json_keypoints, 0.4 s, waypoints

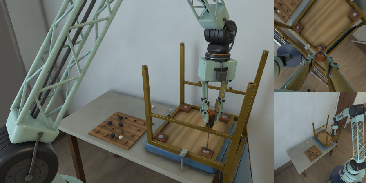R 248 -655 284, -9 6 -99, -19 -98 -4, 32. Base. Camera -447 -189 803, 87 -20 -44, -25 -97 -6
{"arm": {"points": [258.8, -662.3, 403.7, 252.5, -629.9, 285.5, 242.7, -680.4, 283.4]}, "base": [0.0, 0.0, 0.000]}

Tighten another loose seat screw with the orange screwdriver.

{"arm": {"points": [258.8, -660.6, 400.7, 256.1, -645.1, 281.3, 240.8, -657.9, 281.7]}, "base": [0.2, 0.0, 0.000]}
